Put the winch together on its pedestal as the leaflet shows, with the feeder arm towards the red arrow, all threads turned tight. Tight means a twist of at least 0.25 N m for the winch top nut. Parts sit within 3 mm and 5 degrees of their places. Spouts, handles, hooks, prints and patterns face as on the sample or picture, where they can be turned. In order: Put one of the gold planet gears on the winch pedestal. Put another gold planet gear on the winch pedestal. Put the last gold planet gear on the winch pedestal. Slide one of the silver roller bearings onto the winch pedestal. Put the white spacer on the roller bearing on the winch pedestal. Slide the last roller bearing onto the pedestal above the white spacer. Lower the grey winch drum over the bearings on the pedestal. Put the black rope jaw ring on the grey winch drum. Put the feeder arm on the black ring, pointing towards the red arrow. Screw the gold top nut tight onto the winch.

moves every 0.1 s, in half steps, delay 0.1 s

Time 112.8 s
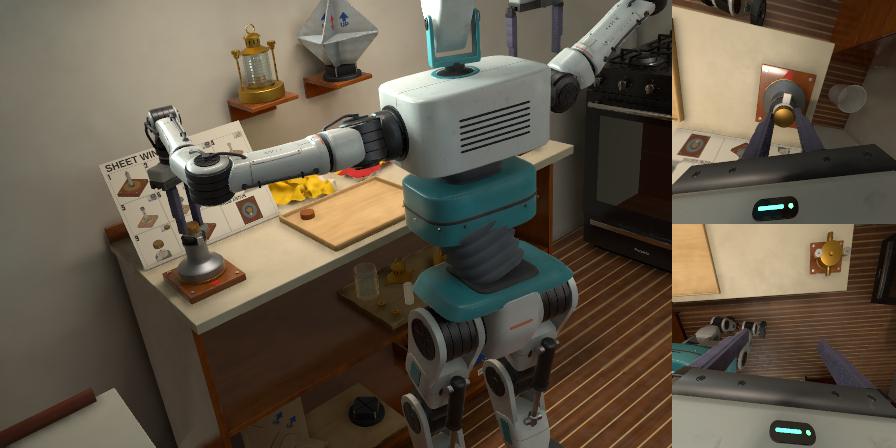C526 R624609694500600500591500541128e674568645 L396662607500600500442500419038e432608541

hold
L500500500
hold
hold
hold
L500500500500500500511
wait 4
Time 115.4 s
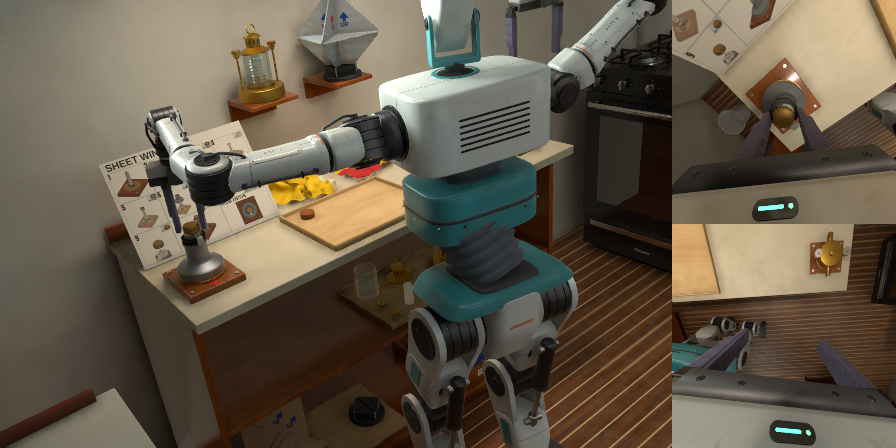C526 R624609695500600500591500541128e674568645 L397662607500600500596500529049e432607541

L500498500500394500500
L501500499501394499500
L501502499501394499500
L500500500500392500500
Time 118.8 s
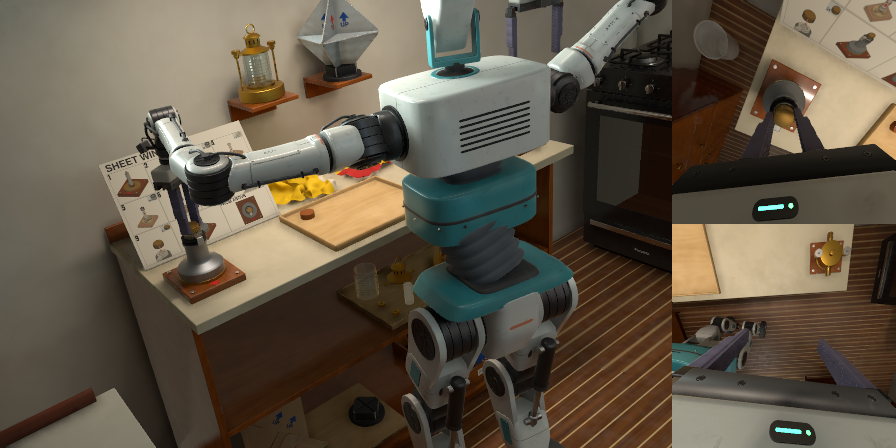C526 R624609694500600500591500541128e674568645 L397662607500600500552500585038e431607541

L501500501500606500500
L501500501500606500500
L501500501500606500500
L501500501501608499500
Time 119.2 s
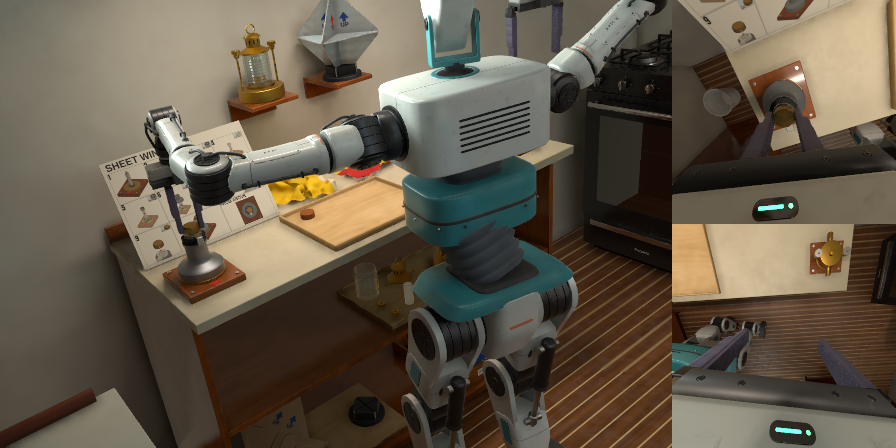C526 R624609694500600500591500541128e674568645 L396662607500600500597500523038e432607541

L501500501501608499500
L501500501500606500500
L501500501500606500500
L501500501500606500500
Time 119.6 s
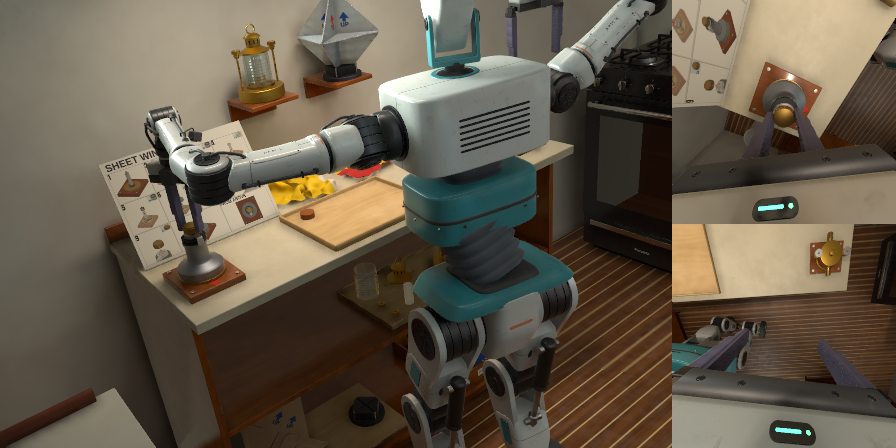C526 R624609694500600500591500541128e674568645 L396662607500600500589500454038e432607541

L501500501500606500500
L501500501500608500500
L501500501500608500500
L503500500500606500500
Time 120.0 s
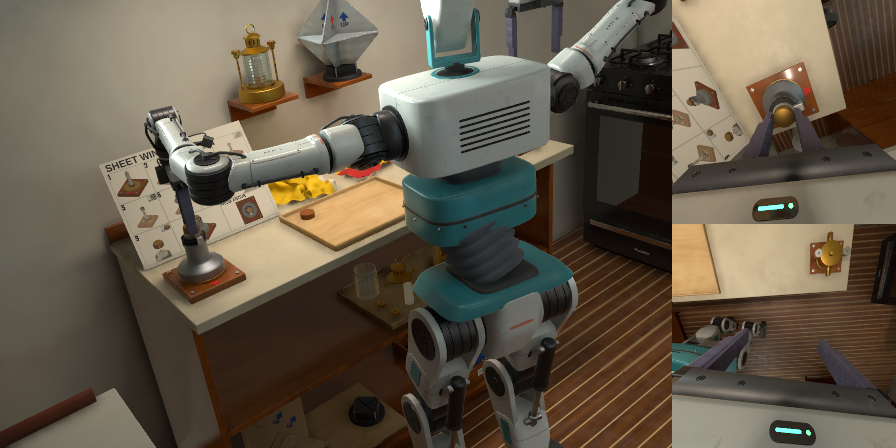C526 R624609694500600500591500541128e674568645 L396663607500600500518500402038e432607541

L503500500499606499500
L503500500499606499500
L503500500500590500500
L503500500500550500500
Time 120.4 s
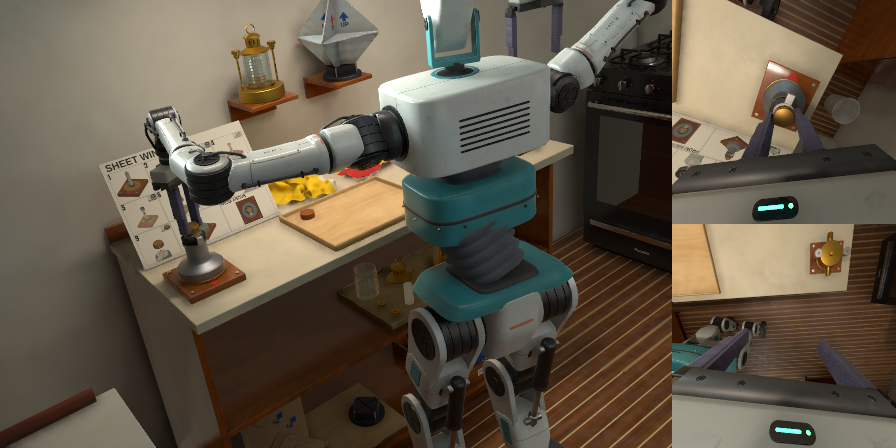C526 R624609695500600500591500541128e674568645 L396663607500600500446500416038e432607541

hold
hold
L503500500499500499511
hold
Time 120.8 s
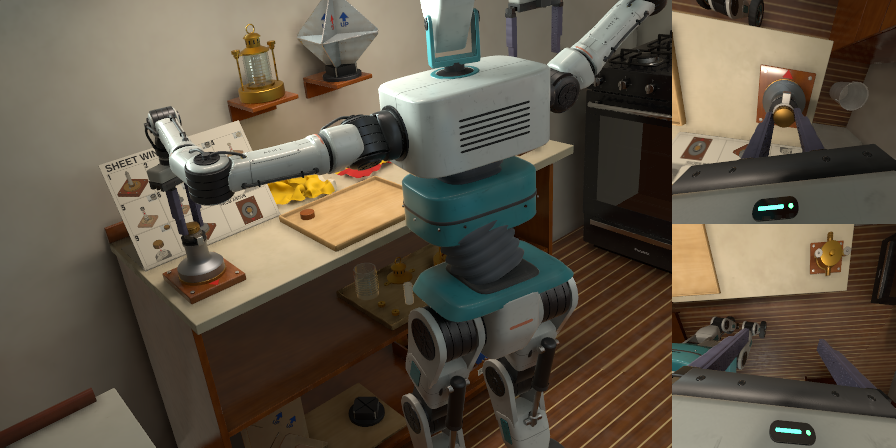C526 R624609694500600500591500541128e674568645 L396663607500600500440500420038e432607541

hold
hold
L500500500500496500500
L499500499500462500500
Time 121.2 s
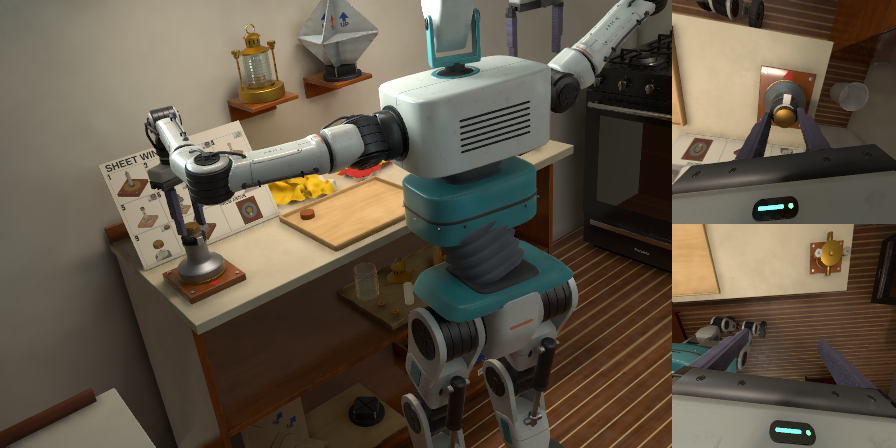C526 R624609695500600500591500541128e675568645 L397663607500600500440500420049e432607541

L499500499500420500500
L500500500500398500500
L500500500500394500500
L500500500500394500500
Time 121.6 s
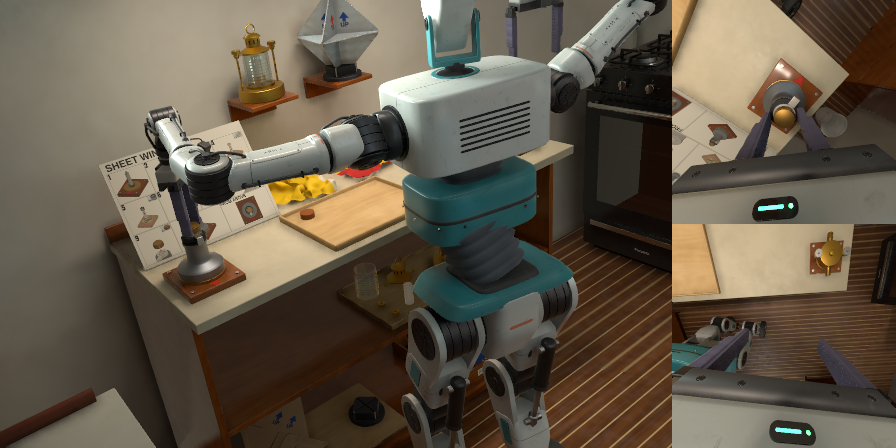C526 R624609695500600500591500541128e674568645 L397663607500600500506500400049e432607541

L500498500500394500500
L500498500500394500500
L500500500500394500500
L500500500500394500500
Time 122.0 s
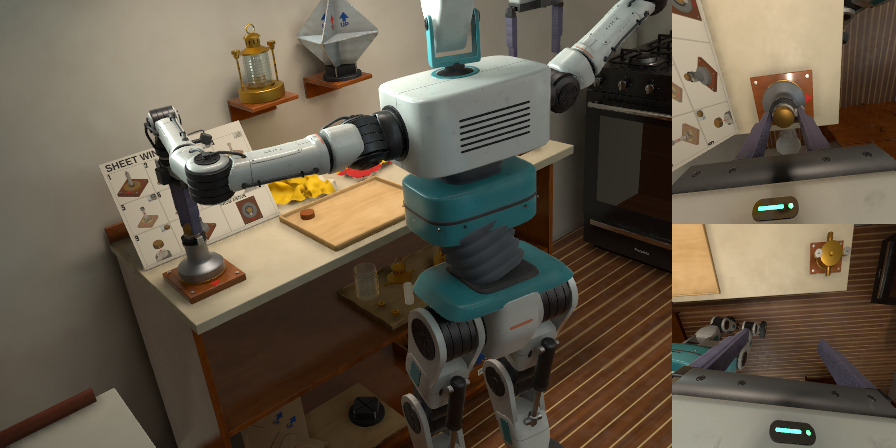C526 R624609695500600500591500541128e674568645 L397662607500600500569500427049e432607541

L500500500500394500500
L500500500499394499500
L500500500499394499500
L500500500500392500500
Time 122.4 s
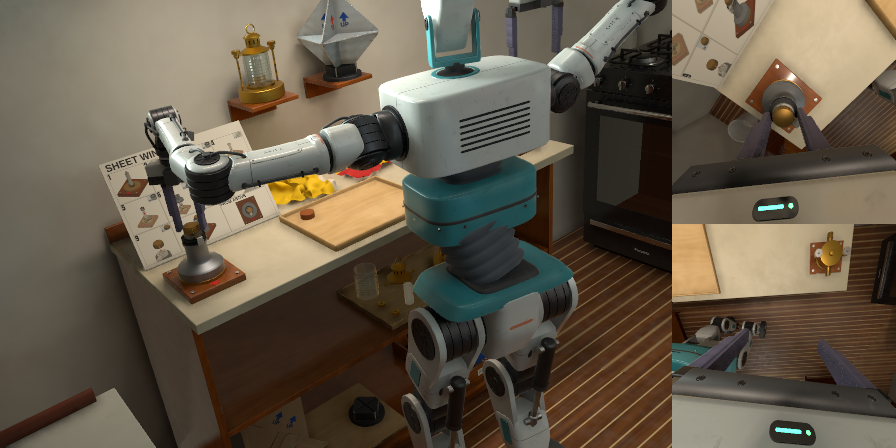C526 R624609695500600500591500541128e674568645 L397662607500600500600500509049e432607541

L500500500500392500500
L500500500500394500500
L500500500500394500500
L500500500500394500500
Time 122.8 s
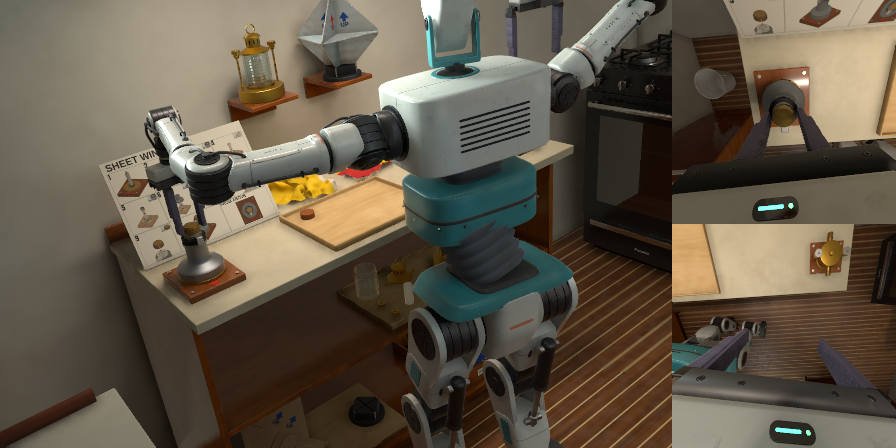C526 R624609695500600500591500541128e674568645 L397662607500600500562500578049e432607541

L500500500500394500500
L500500500500394500500
L500500500500394500500
L500500500500394500500
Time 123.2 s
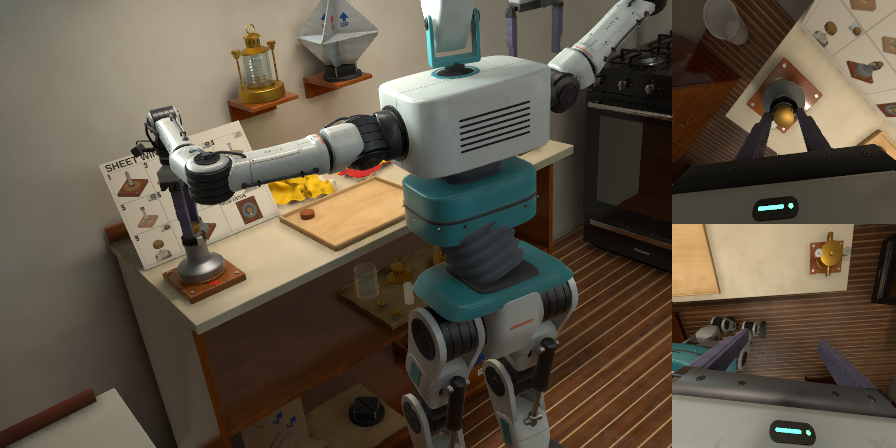C526 R624609695500600500591500541128e674568645 L397662607500600500497500600049e432607541

L500500500500394500500
L500500500500394500500
L500500500500392500500
L500500500500392500500
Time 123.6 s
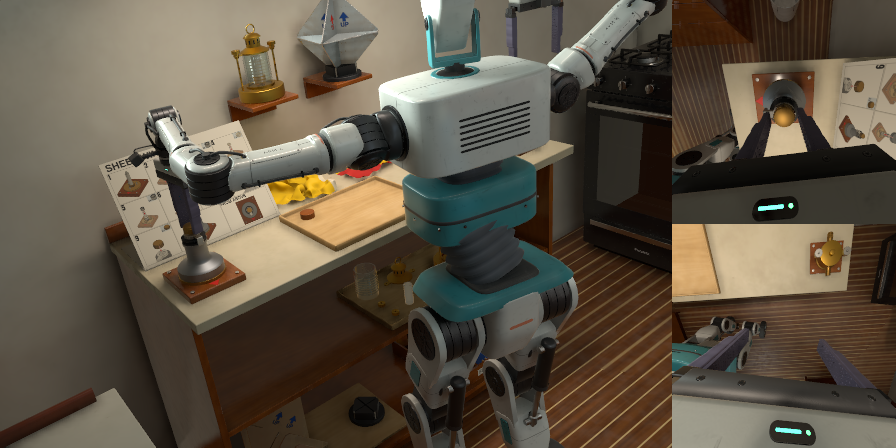C526 R624609695500600500591500541128e674568645 L397662607500600500426500567049e432607541

L500500500500396500500
L500500500500430500500
hold
L500500500500496500500
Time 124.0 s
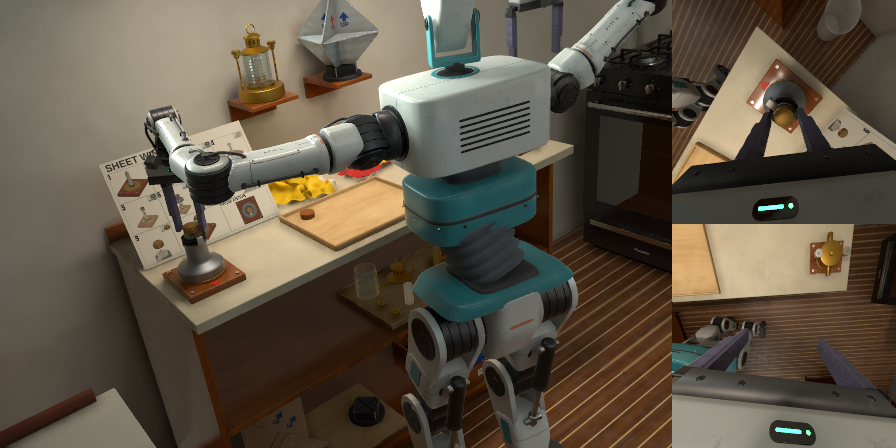C526 R624609695500600500591500541128e674568645 L397662607500600500401500512049e431607541

hold
L500500500500500500460
L500500500500500500460
L500500500500500500460
L500500500500500500460
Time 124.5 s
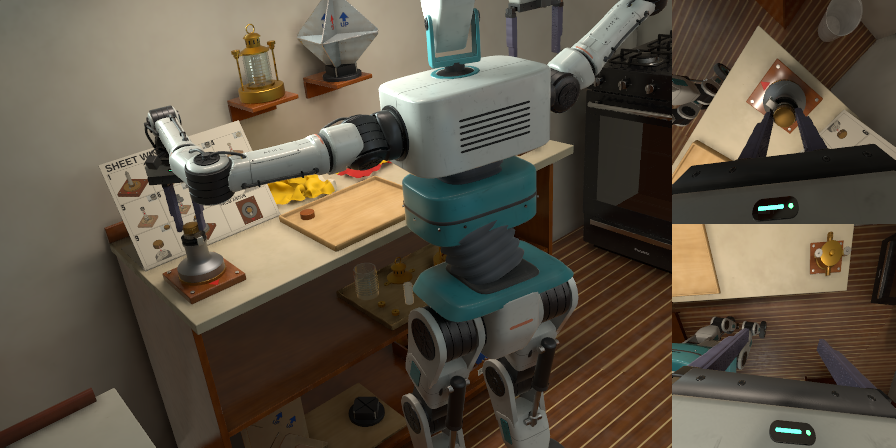C526 R624609695500600500591500541128e674568645 L396662607500600500401500511038e431607542

L501500501500504500490
L501500501500536500490
L501500501501578499490
L501500501501602499500
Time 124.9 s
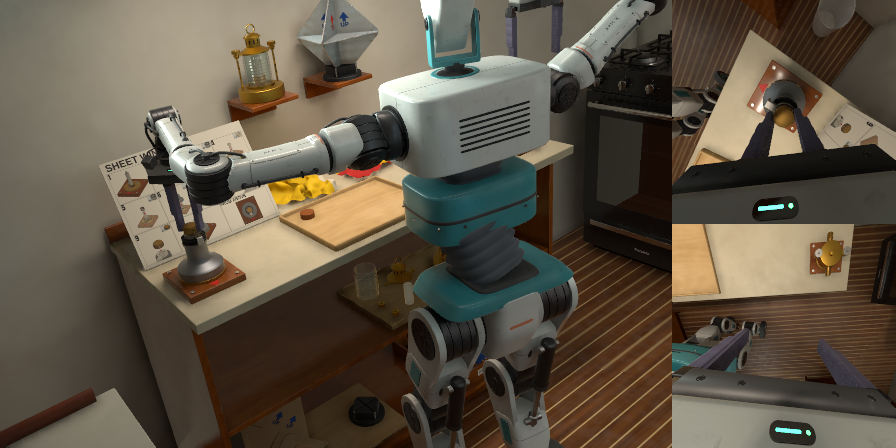C526 R624609694500600500591500541128e674568645 L396662607500600500408500539038e431607541

L501500501500606500500
L501500501500606500500
L501500501501606499500
L501500501501608499500
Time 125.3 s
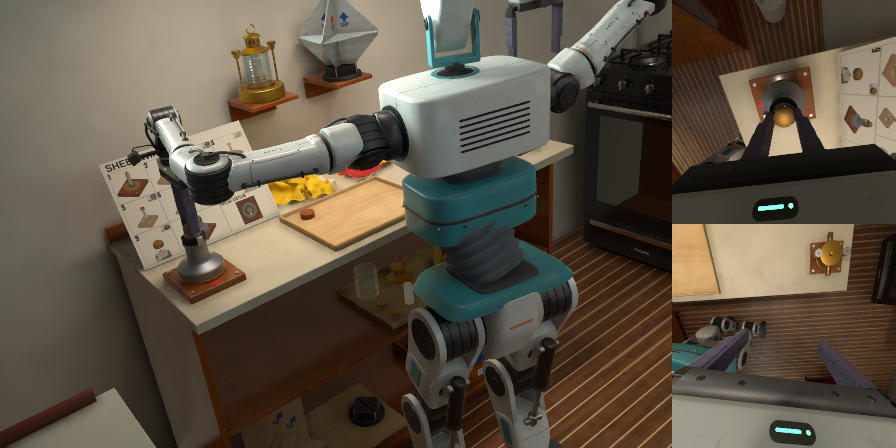C526 R624609694500600500591500541128e674568645 L396662607500600500455500589038e432607541

L501500501500608500500
L501500501500606500500
L501500501500606500500
L501500501500606500500
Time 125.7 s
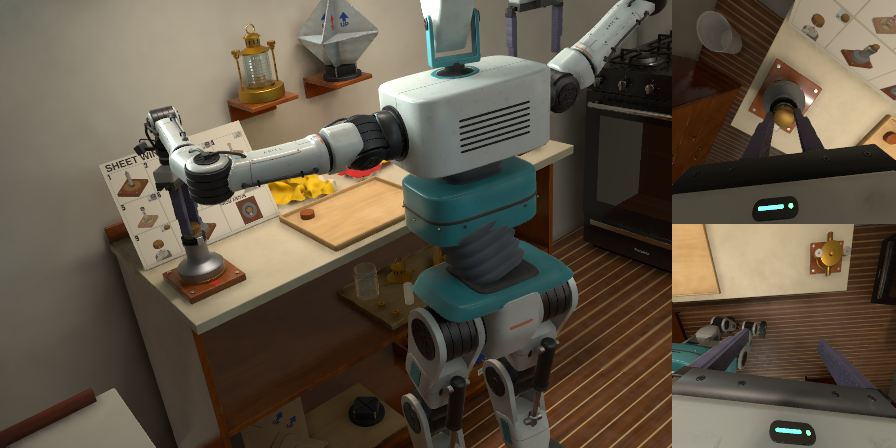C526 R624609694500600500591500541128e674568645 L396663607500600500542500591038e432607541

L501500501500606500500
L501500501500608500500
L501500501500608500500
L501500501500606500500
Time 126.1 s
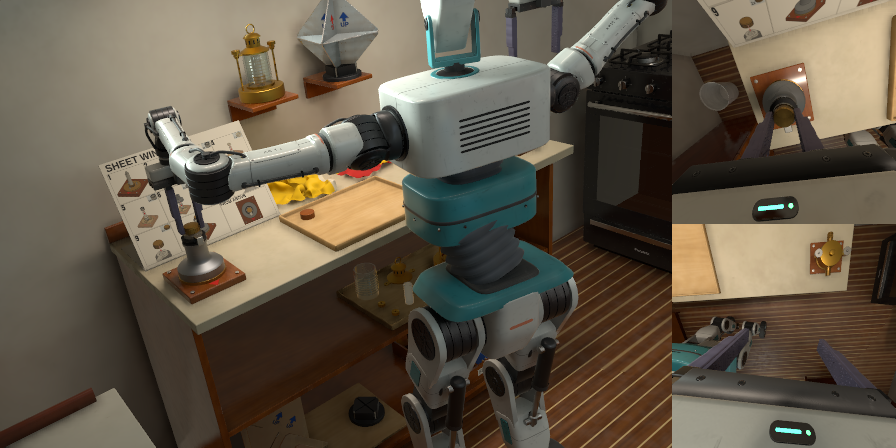C526 R624609694500600500591500541128e674568645 L396663607500600500591500541038e432607541

L501500501500606500500
L501500501500606500500
L501500501500608500500
L501500501500608500500
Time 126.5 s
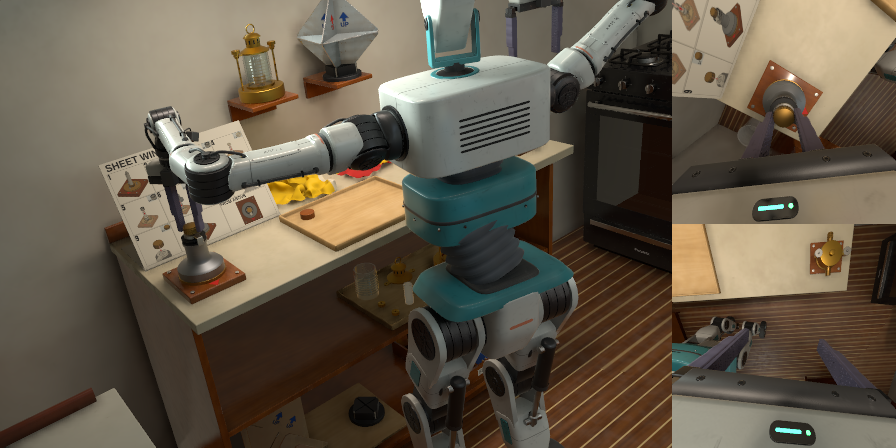C526 R624609694500600500591500541128e674568645 L396663607500600500593500463038e432607541

L501500501500606500500
L501500501500606500500
L501500501500606500500
L501500501500606500500
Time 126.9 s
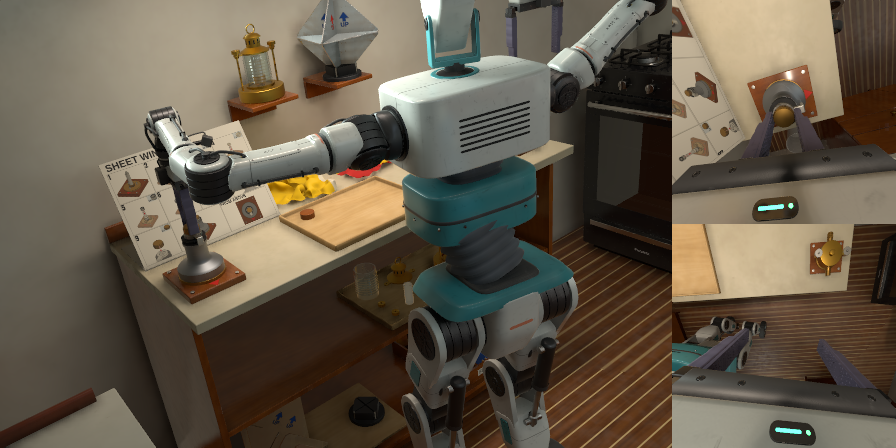C526 R624609694500600500591500541128e674568645 L396663607500600500529500404038e432607541

L501500501500608500500
L501500501500608500500
L501500501500604500500
L501500501500570500500
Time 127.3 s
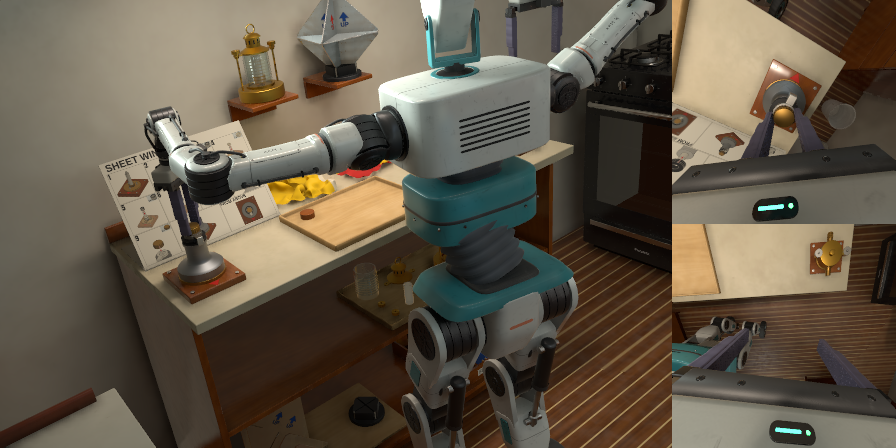C526 R624609694500600500591500541128e674568645 L396663607500600500460500409038e432607541

L501500501500528500500
hold
hold
L501500501500500500511
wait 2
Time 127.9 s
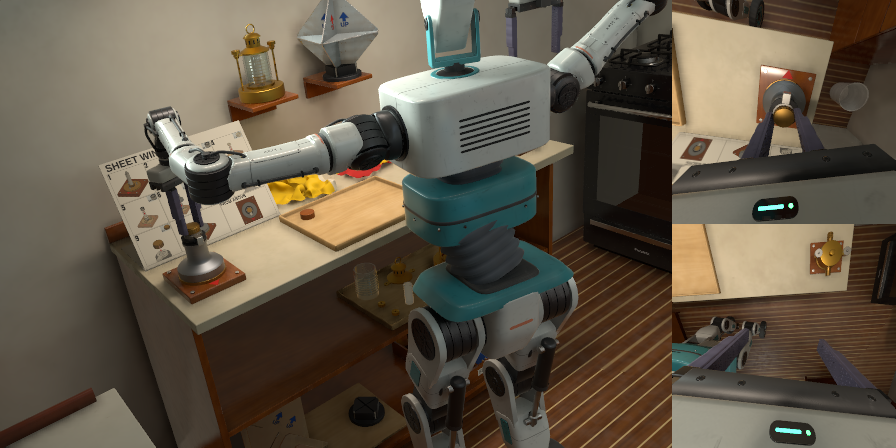C526 R624609694500600500591500541128e674568645 L396663607500600500440500420038e432607541

hold
hold
hold
L499500499500482500500
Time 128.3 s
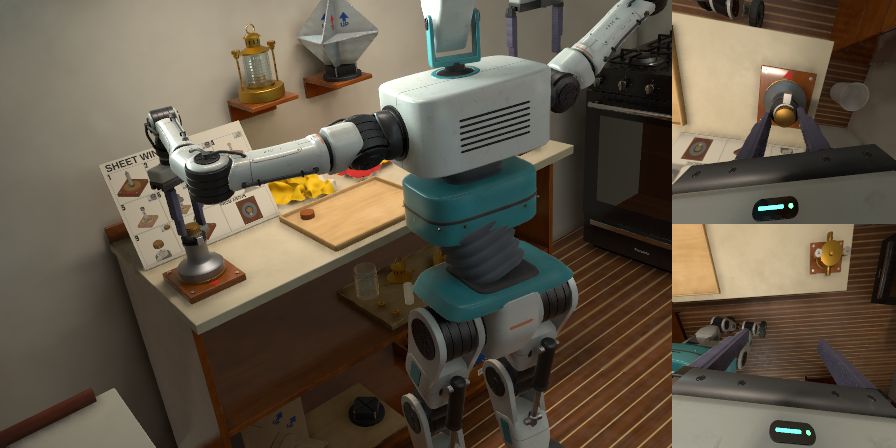C526 R624609695500600500591500541128e675568645 L397663607500600500440500420049e432607541

L500500500500442500500
L500500500500408500500
L500500500500394500500
L500500500500394500500
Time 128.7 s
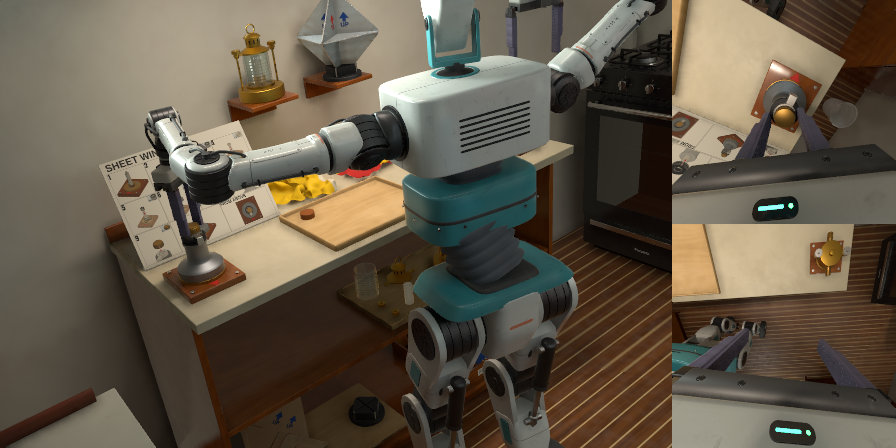C526 R624609695500600500591500541128e674568645 L397663607500600500485500401049e432607541

L501500499500394500500
L501500499500394500500
L500500500499394499500
L500500500499392499500
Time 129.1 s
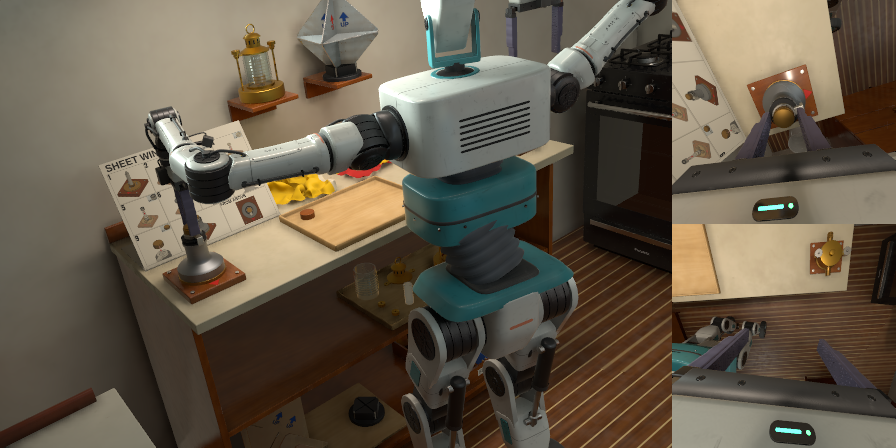C526 R624609695500600500591500541128e674568645 L397663607500600500553500415049e432606541

L500500500500392500500
L500498500500394500500
L500500500500394500500
L500502500500394500500
